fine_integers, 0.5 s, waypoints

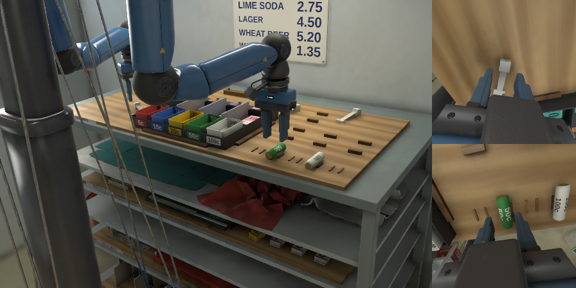R 349 -323 71, 0 0 -100, 0 -100 0, 38. L 435 293 63, 0 0 -100, 89 -45 0, 40. Base. Camera -600 -883 514, 72 58 -39, 61 -79 -5
34911,-32292,7098,-31413,-45,39,3832,43504,29256,6309,-26736,-16489,47,3991,0,0,0

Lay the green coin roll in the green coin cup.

34752,-32549,3535,-31422,-51,48,3832,43489,29283,6308,-26737,-16490,47,3991,9,12,3
